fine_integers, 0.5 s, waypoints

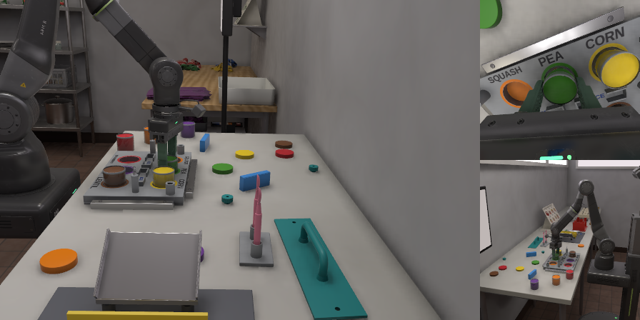R 430 24 910, 0 0 -100, -26 -97 0, 51. Base. Camera 558 -970 1268, 6 94 -33, 100 -5 4
43019,2432,91001,-31133,4090,44,5083,0,0,0

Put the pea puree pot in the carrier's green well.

42953,2449,91118,-31119,4090,39,6078,2,0,0
